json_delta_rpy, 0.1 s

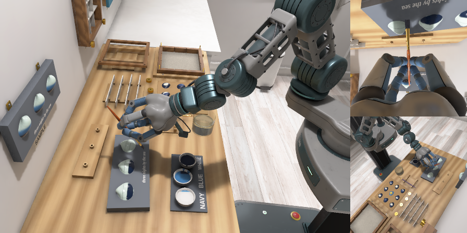R 702 42 131, 82 -3 -57, 43 67 60, 13, tips 0 -15 157, 15 0 157, 0 17 157, -14 0 157. Base. Camera 563 620 670, 1 -77 -64, -99 -7 8

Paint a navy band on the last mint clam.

{"arm": {"position": {"x": 10.1, "y": -0.4, "z": -0.8}, "grip": 0.00}}
